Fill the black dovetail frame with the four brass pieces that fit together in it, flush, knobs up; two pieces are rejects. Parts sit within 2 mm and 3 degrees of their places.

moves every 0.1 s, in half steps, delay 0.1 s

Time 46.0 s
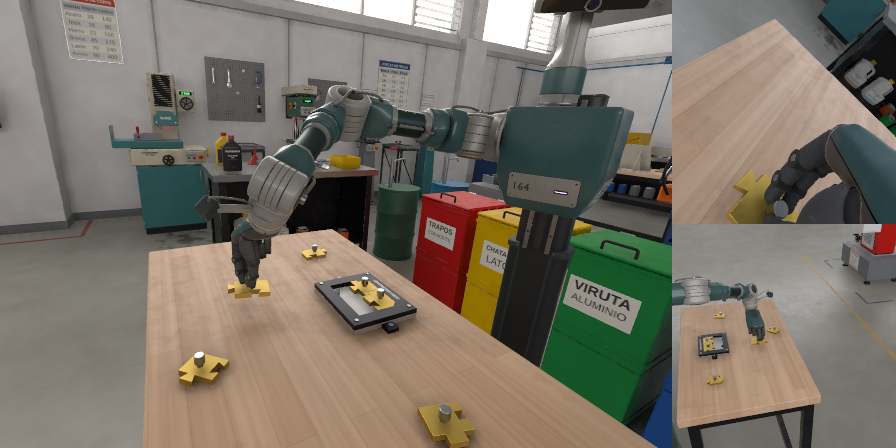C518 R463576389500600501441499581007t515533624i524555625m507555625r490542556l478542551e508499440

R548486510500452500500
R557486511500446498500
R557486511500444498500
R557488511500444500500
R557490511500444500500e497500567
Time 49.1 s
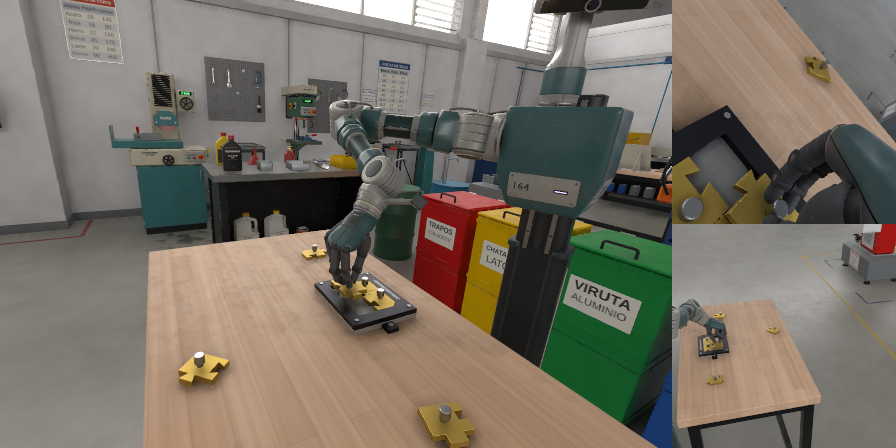C518 R511581399498600503430501429006t515534624i524555625m507555625r490543556l478542551e510503492

R502502500
R502502502
hold
R502500500
hold
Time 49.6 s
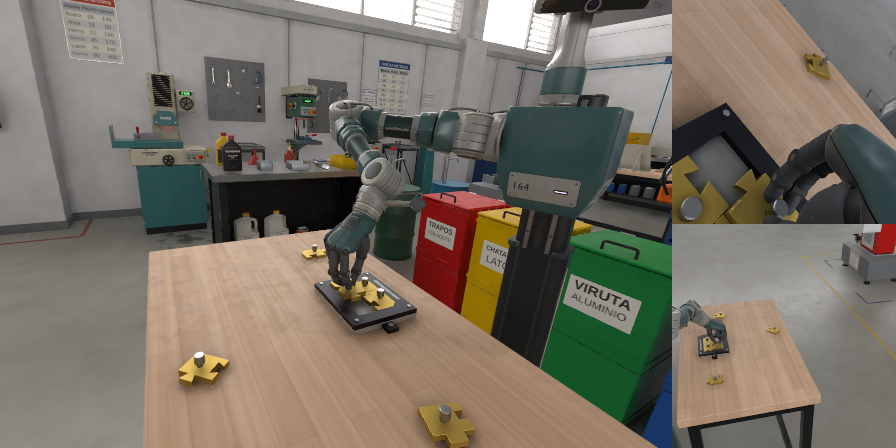C518 R510582399498600503429501429006t515534624i524556625m506554625r490543556l478542551e510504492

R504500497
R506500497
R506498499
R504498501
R502500502
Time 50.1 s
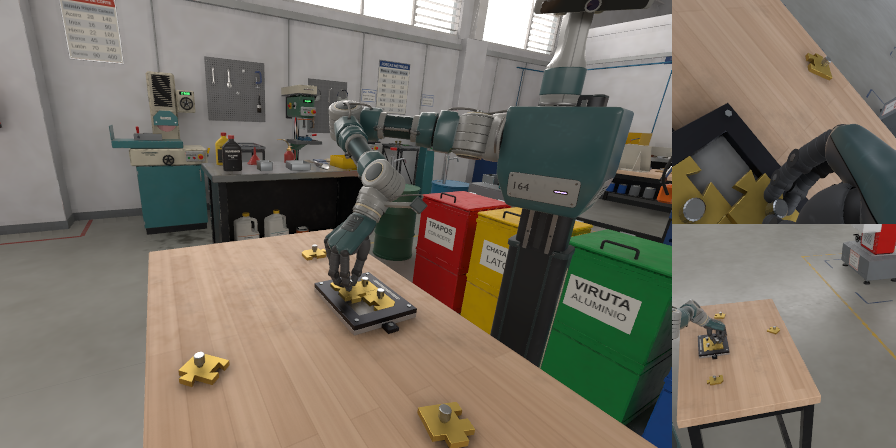C518 R511582399498600503429501429006t515534624i524556625m506554625r490543556l478542551e510504491

R502504502
R502508500
R502508500
hold
R504500499
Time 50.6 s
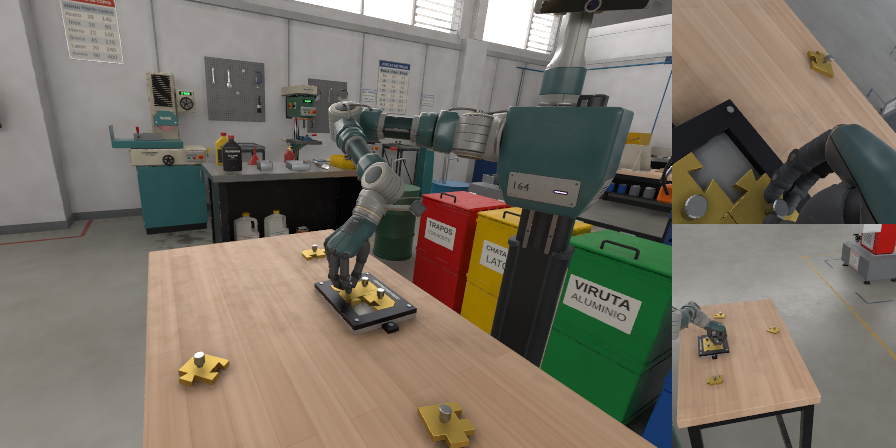C518 R510584399498600503429501429006t515534624i524556625m506554625r490543556l478542551e510505491

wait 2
Rt500511497i499496499m499494497
Rt500504499i499498500m500498499
Rt500499500i500501500m500501500
Rt500499500
Rt500498500i500502500m500502500
Rt500498500i500502500m500502500
Rt500495500i500507500m500507500r500499501l500500501
R502500500i500507500m500510500r500498504l501498503
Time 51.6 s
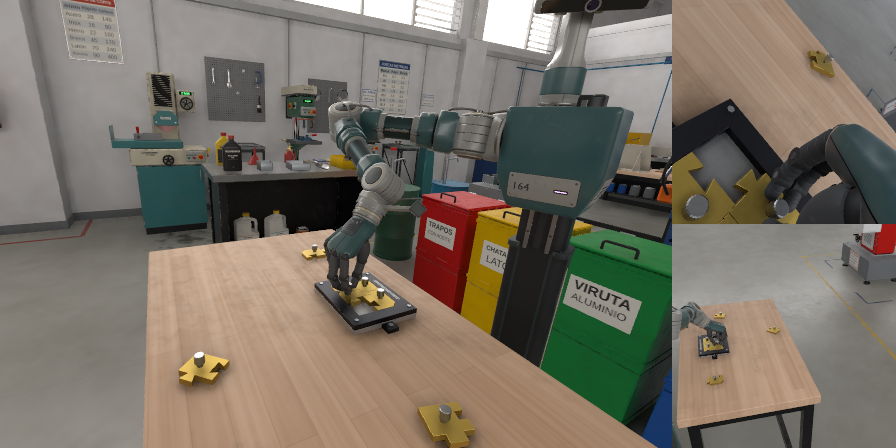C518 R511584399498600503429501429012t515531624i524559625m506557625r490543556l478542551e510505491

Rt500498500l501497504
Rm500503501r500499506l500499504
Ri499501500r500499505l500499502
R504486499r500500504l500500502
R504472499t500499500i500502500m500501500
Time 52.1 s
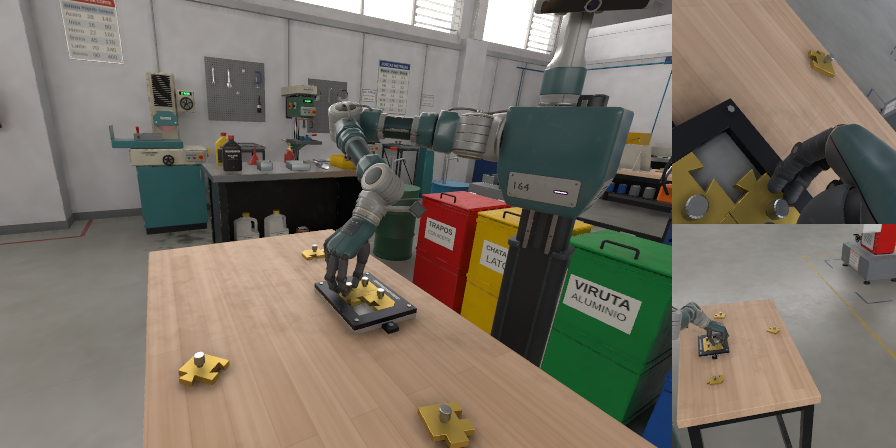C518 R510584399498600503429501429023t515528624i524565625m506566626r490540562l478540556e510505490

R502462498t500497500i500503500m500503500r500500502l501500502
R497464496
R486476486l500500502e499484496
R471488472r500500501
R450494454l500500501
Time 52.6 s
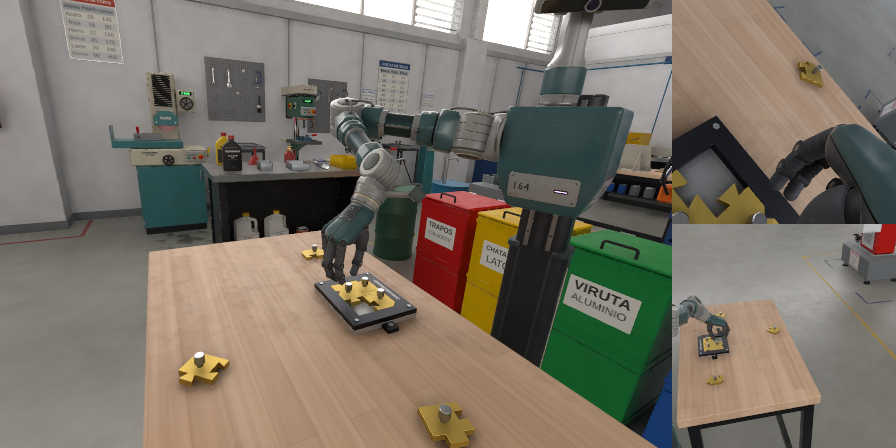C518 R508577397498600503429501429028t515525624i524568625m506568626r490540566l478539559e510502491

R433496440498502500500
R423496430
R421496428e486486431
R421496428498500498500
R421498428
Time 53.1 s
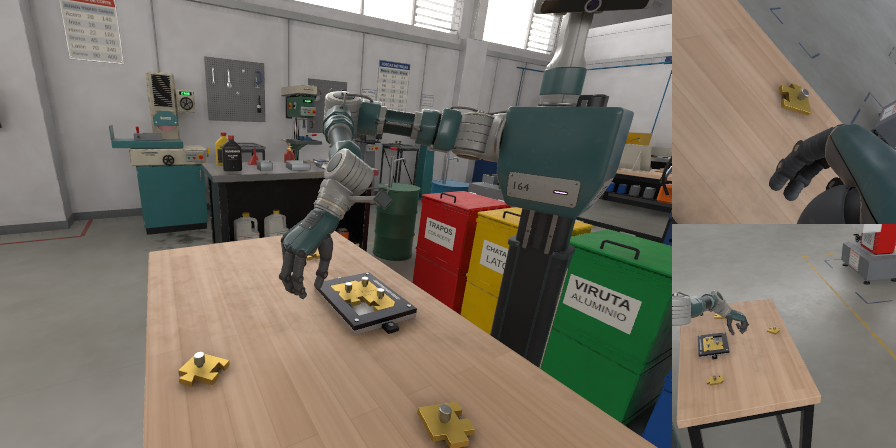C518 R489576380499600502429501430028t515525624i524568625m506568626r490540566l478539559e507499477

R419502428498502500500
R419506428498502500500
R419506428498502500500
R421508430498502500500
R426510433
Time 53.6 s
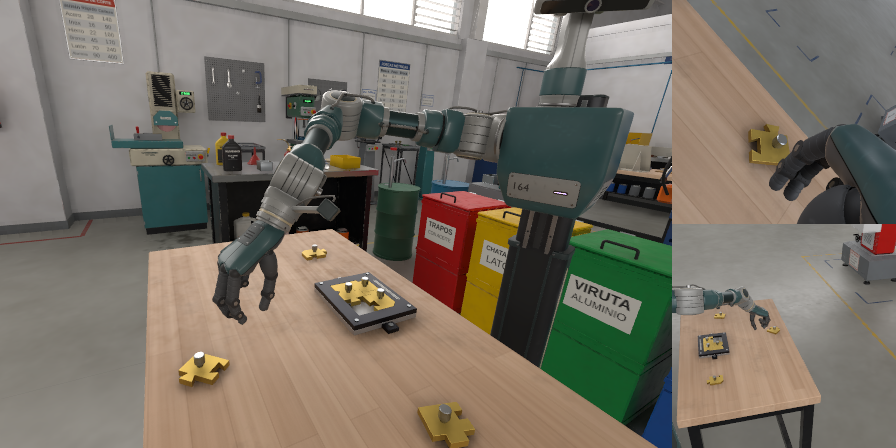C518 R468577362500600501428501431028t515525624i524568625m506568626r490540566l478539559e505500457

R431510439498502500500
R445508452
R464506468
R484504487498500502500
R497500496
